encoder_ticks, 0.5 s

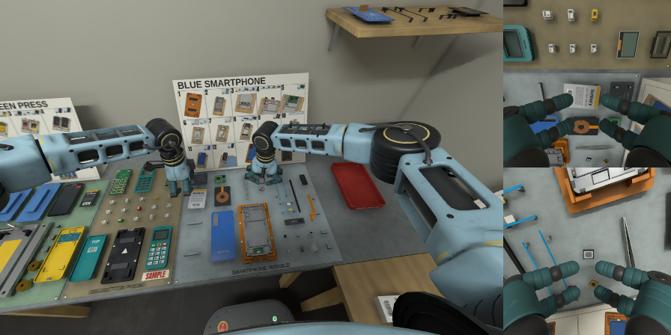R joints 83 22 -107 73 89 -70 -22, 533 -107 25, 0 0 -100, 27 96 0, 17, tips 19 -17 109, 19 17 109, -19 17 110, -19 -17 109. L joints 94 34 -112 88 -86 70 52, 512 157 75, 0 0 -100, 100 -2 0, 31, tips 19 23 109, 19 -24 109, -19 -24 109, -19 24 109. Torso joints 687. Base. Head -8 50. Camera 131 -10 600, 63 -8 -77, -13 -99 0
2993,2298,834,2874,3065,1256,1794,17,19,-17,109,19,17,109,-19,17,110,-19,-17,109,3114,2434,774,3046,1070,2846,2634,31,19,23,109,19,-24,109,-19,-24,109,-19,24,109,687,0,0,2048,1962,2617

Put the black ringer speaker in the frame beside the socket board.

2979,2291,817,2881,3023,1288,1825,17,19,-17,109,19,17,109,-19,17,110,-19,-16,109,3114,2434,774,3046,1070,2846,2634,31,19,23,109,19,-24,109,-19,-24,109,-19,24,109,687,0,0,2048,1962,2616
